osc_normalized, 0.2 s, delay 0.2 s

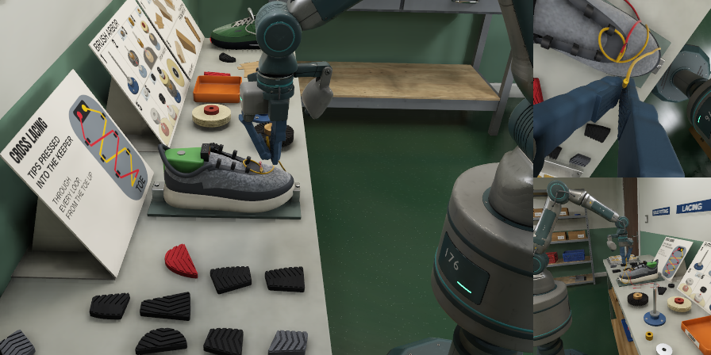R 533 -173 985, 0 -4 -100, -99 14 -1, 2. Base. Camera 849 650 1502, -29 -79 -54, -94 34 2

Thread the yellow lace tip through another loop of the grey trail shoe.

[-0.134, 0.012, -0.016, -0.196, -0.018, 0.025, 1.00, 0.000, 0.000, 0.000]
